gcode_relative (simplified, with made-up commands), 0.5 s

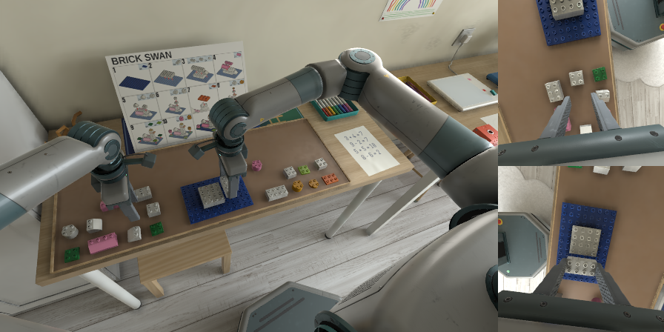R 532 65 63, 0 -1 -100, 99 -14 0, 62. L 581 325 63, 0 0 -100, -98 19 0, 45. Camera 168 268 713, 48 -36 -80, -50 -86 8

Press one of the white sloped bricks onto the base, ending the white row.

T1 G91 G1 X0.7 Y-0.3 Z-0.4 A0.0 B0.0 C0.0 S51.8
T2 G91 G1 X17.2 Y85.2 Z0.0 A0.0 B-0.2 C-1.2 S45.5
